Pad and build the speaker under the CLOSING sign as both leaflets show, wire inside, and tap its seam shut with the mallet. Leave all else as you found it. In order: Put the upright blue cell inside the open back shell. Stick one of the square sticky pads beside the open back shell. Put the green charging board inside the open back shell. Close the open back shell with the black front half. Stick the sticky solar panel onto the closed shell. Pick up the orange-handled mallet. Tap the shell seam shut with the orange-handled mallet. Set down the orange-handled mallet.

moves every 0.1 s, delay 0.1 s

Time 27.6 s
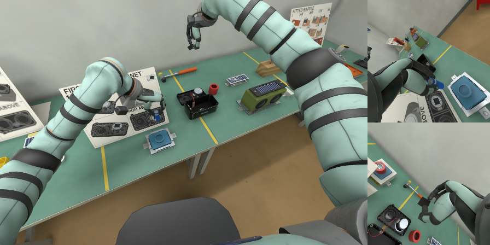C555 R509565387499600503460497591011t515523591i515554592m505538554e567543316 L477598332500600500409500458012t513475604i520451606m506451605e404588277 E492547

B503476487
B502489494
hold
hold
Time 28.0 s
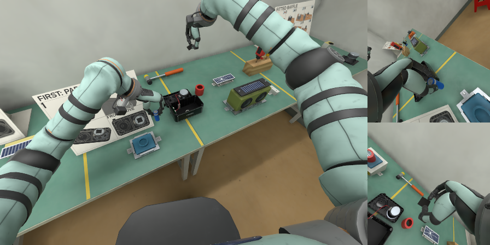C555 R508565387498600503460497591011t515523591i515554592m505538554e569543316 L475598332500600500409500458012t513475604i520451606m506451605e405588279 E492547

hold
hold
hold
hold
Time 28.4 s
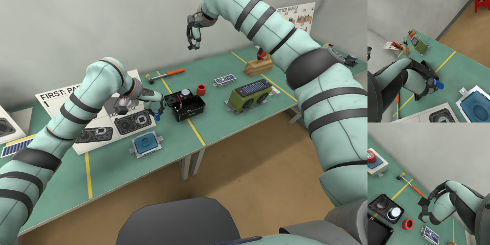C554 R510565388499600503460497592011t515523591i515554592m505538554e572543317 L477598332500600500409500458012t513475604i520451606m506451605e408588280 E492547

hold
hold
R498509500499500501500
R499521502498500503500
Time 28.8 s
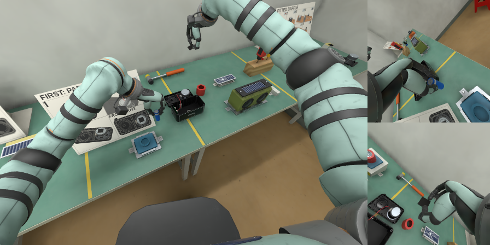C554 R509565388498600503460497591011t515523591i515554592m505538554e572543317 L477598332500600501409500458012t513475604i520451606m506451605e408588280 E492547

R499531505497499504500
R498539506496499505500
R497543506496499505500
R497543506497499505500
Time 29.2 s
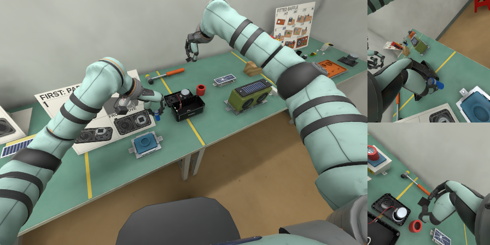C554 R508581390492600497459500591011t515523591i515554592m505538554e570551317 L477598332500600500409500458012t513475604i520451606m506451605e408588280 E492547

R497542505497499506500
R497542505497499506500t499503498i501495499
R497543506496499505500
R497542505497499505500
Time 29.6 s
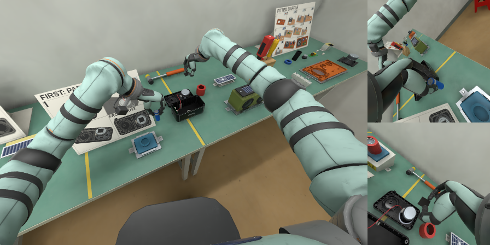C554 R506601393484598491457502590011t515523591i515554592m505538554e567562316 L477598332500600501409500458012t513475604i520451606m506451605e408588280 E492547

R498537503498500504500
R499530501499500502500
R500523499
R500516498
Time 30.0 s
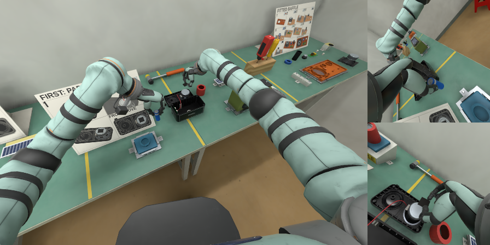C554 R506617395479597487456503590011t515523590i515555593m505538554e559569315 L477598332500600500409500458012t513475604i520451606m506451605e408588280 E492547

R500510498
R500505498
Lt502494499i499506498
hold
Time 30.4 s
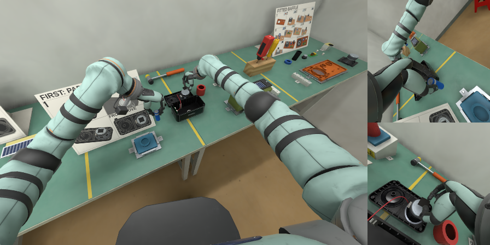C554 R505622395479597487456503590011t515523590i515555593m505538554e556571314 L477598332500600500409500458012t513475604i520451606m506451605e408588280 E492547

R501498498
hold
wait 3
R501497497
R501497496
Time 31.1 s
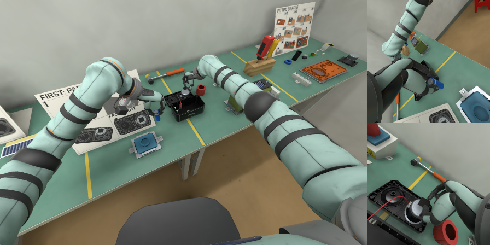C554 R505622395479597487456503590011t515523590i515555593m505538554e556571314 L477598332500600500409500458012t513476605i520452606m506451605e408588280 E492547

hold
hold
hold
R501502498500500503500
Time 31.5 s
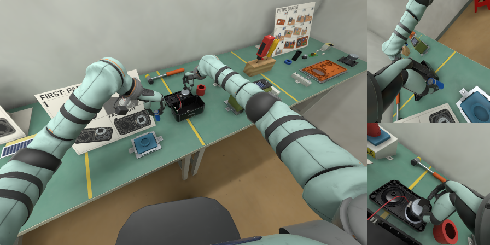C554 R505622395479597487456503590011t515523590i515555593m505538554e557571314 L477598332500600500409500458012t513476605i520452606m506451605e408588280 E492547

R502505497500499505500
R501508497501499507500
R501509497501499507500
R502508497500499505500
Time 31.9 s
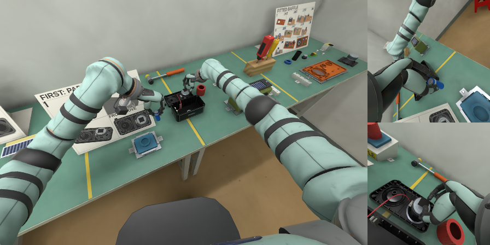C554 R506626395472595487455499589011t515523590i515555593m505538554e558573313 L477598332500600500409500458012t513476605i520452606m506451605e408588280 E492547

R501505497t500502499i500496498
R500502497t500501500i500498499
R500500497t500499500i500501500
Rt500498500i500502500
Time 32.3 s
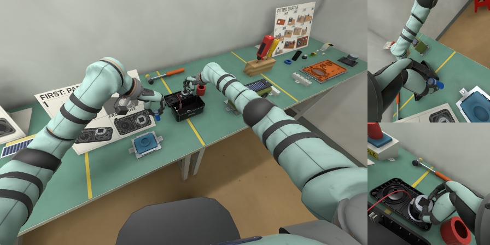C554 R506628395469594487455497589011t515523591i515555593m505538554e556575312 L477598332500600500409500458012t513476605i520452606m506451605e408588280 E492547

Rt500498500i500503500
R501497498t499497500i499505500m500499503
R501496498t500503500i500495499m500499509
R500494497t500505500
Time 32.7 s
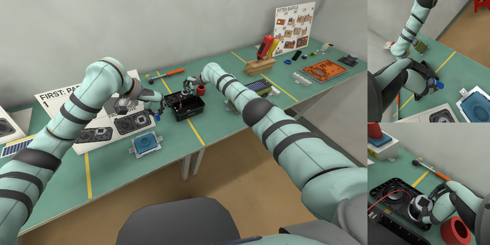C554 R506628395469594487455498589015t514520591i514558593m505537556e556575312 L477598332500600500409500458012t513476605i520452606m506451605e408588280 E492547

R500494497m500500505
Rt500503500i501494500
Rt500502500i500495500
R500497497t500502500i501495500
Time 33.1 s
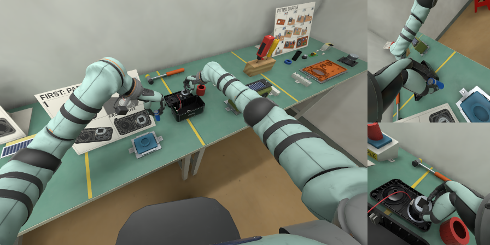C554 R506627395469594487455497589005t514526591i515550592m505536562e557575313 L477598332500600500409500458012t513476605i520452606m506451605e408588280 E492547

Rt500502500i501494500
Rt500503500
Rt500504500i500496499
Rt500505500i500498499
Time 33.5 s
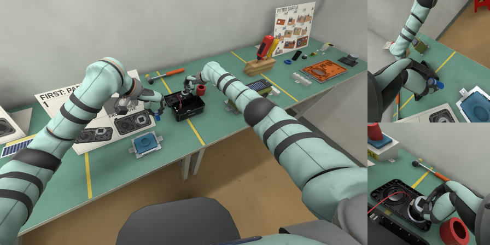C554 R506627395469594487455497589000t514528591i516544592m505536562e557575313 L477598332500600500409500458012t513476605i520452606m506451605e408588280 E492547

R500499497t500505499
R499501497t500505500
R498501496t500505500
Rt500500499i500499499
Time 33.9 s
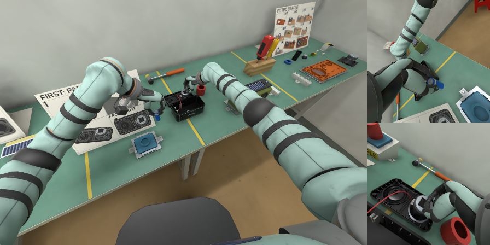C554 R505628395469594487455497589000t514533591i516543592m505536562e557575312 L477598332500600500409500458012t513476605i520452606m506451605e408588280 E492547

R500499497t501502498i501496498m500500499
Ri501496498m500500497
hold
Rm500500497
hold
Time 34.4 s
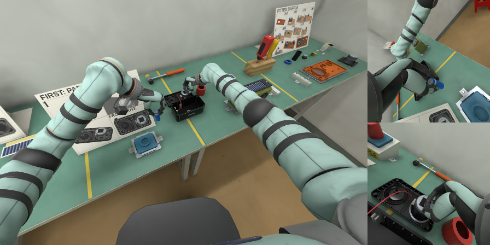C554 R505628394469594487455497589000t515533590i516542591m505536560e557576312 L477598332500600500409500458012t513476605i520452606m506451605e408588280 E492547

Rm500500498
R499500497
R499502497t500502499i500498499 Lt500493498i499505498m499501500
R499503497
R499503497t500502499i500498498
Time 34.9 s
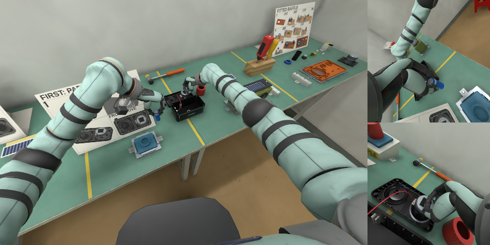C554 R505629394469594487455497589000t515533590i516542591m505536557e556576313 L477598332500600501409500458012t513476605i521452605m506451605e408588280 E492547

Rt501503499i501497498m500501499
Rm500501498
Rt501504499i501496498
Rm500500498
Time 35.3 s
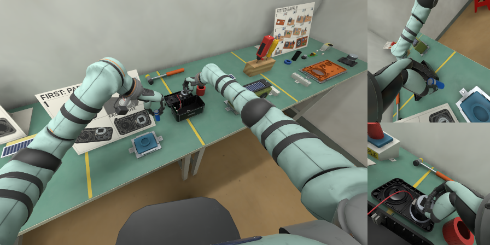C554 R504629395469594487455497589000t515533589i517542591m505537556e555576313 L477598332500600500409500458012t512475604i521452605m505450605e408588280 E492547

R499501497 L500499500
R499497497 L505500504
R499491497 L510501509
R501478498 L515502513t503494498m500502499
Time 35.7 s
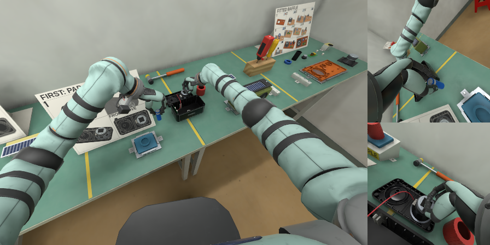C554 R504628394469594487455498589000t514534589i517542591m505537554e556576312 L478599334500600500409500458012t512475604i521452605m505450605e409588281 E492547

R502466497501500500500t501503499i500496498 L520502516
R508466490504501501500 L522503517501499500500t503492498i498506498m500503499
R514471483508502501500 L521504518t502491498
R521478476512502502500 L521504518501499501500t501490498
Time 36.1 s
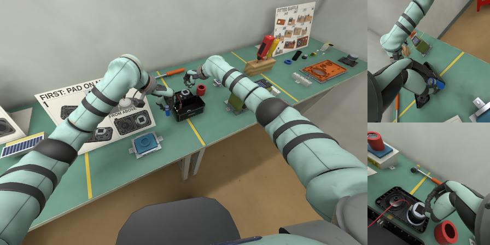C554 R507616392469595492456493590000t514534590i517542591m505537554e566575312 L487601341500600500410500457012t513475604i520452605m505451605e417586285 E492547

R527485470515502503500 L521503518i499507498
R528488468516502503500t501502500i500498499 L521503518t501491498
R527488468516502503500m500500501 L521504518501499500500
R527488467516502503500t501501500m500500502 L520504518
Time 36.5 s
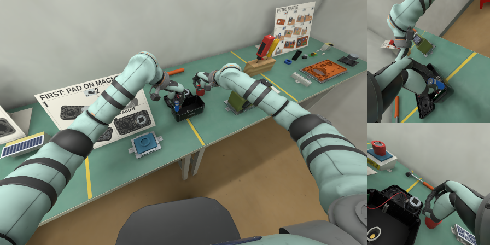C554 R518609380466593515460471587000t514534590i517542592m505537554e591580302 L496603350499600500410499457011t513475604i521452606m505451605e427584290 E492547

R527488468517502503500t500501499 L520504518e523485510
R527489469517503503500i500498499 L520504518501499500500e523483509
R527489469516503502500m500500501 L519504518
R527489469517502502500 L516507515
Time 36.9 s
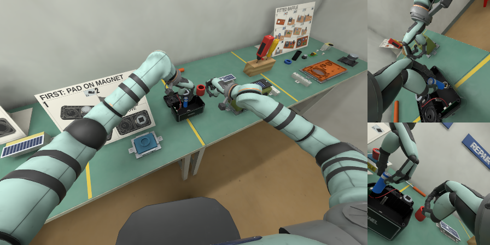C554 R530604367464584540465448578000t514533590i516542592m505537556e607588285 L505606359499600500410499456011t513475604i521452606m505451605e438578294 E492547

R527489469517502503500 L512511511
R527489469517503503500 L506517506
R527490470517504502500 L501520501
R524491474515503502500 L499518499
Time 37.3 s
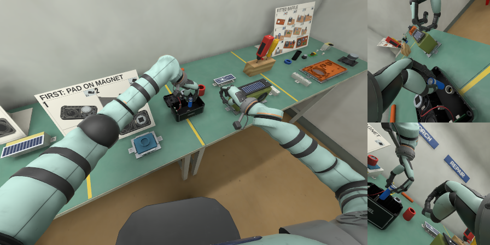C554 R542599355462570561470429564000t514533590i516542592m505537557e614596263 L510613363499600500410499456011t513475604i521452606m505451605e447575295 E492547

R520492479513503501500i500499499 L499513499t502493498
R514495485509502501500 L499508499t502494499i498506498m500501500
R508498492505501501500 L499504499
R504499497503501500500
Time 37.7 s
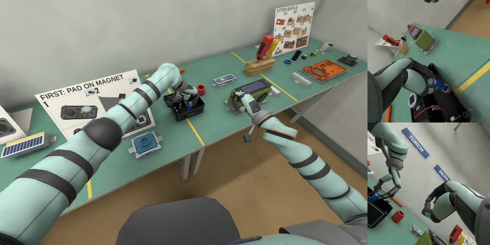C554 R550596347463558572474419552000t514533590i516542591m505537557e615601246 L510619364499600500410499456012t513475604i521452606m505451605e449577294 E492547

Lt501493498
hold
R499498499 L499498498
hold
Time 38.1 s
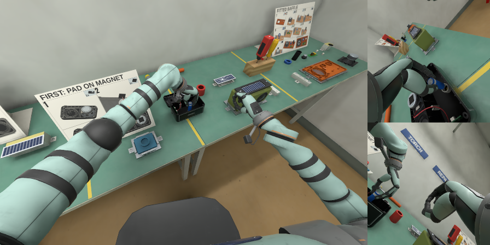C554 R550596347464557574474418551000t514533590i516543591m505537557e614602243 L510619364499600500410499456012t513475604i520452606m505451606e449577294 E492547

L499499498
L498501498
L498502499
L498503499
L498503498
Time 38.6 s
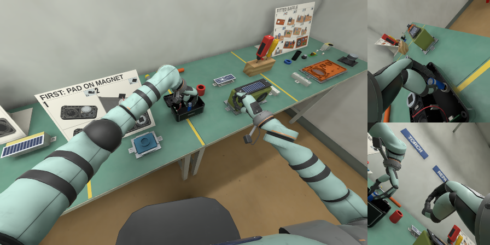C554 R550596347464557574474418551000t514533590i516543591m505537557e614603243 L510620364499600500410499456012t513475604i520452606m505451606e449578294 E492547

L499503498
L499503498
L499503498
L499503499
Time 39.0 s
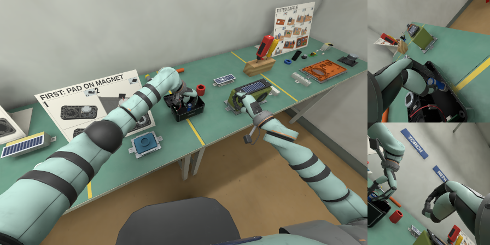C554 R550596347464557574474418551000t514533590i516543591m505537557e614603243 L509622363499600501410499456012t513475604i520452606m505451606e449579293 E492547

L499503499
L499503498
L499504498
L499504499
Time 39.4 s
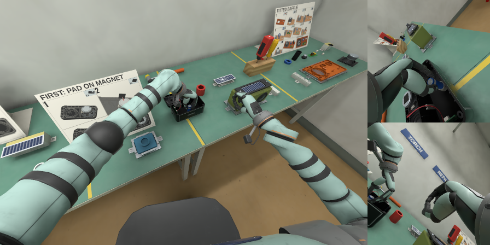C554 R550596347464557574474418551000t514533590i516543591m505537557e614603243 L509624364499600500410499456012t513475604i520452606m505451606e449579293 E492547

L499503499
L499501498
L499500498
hold
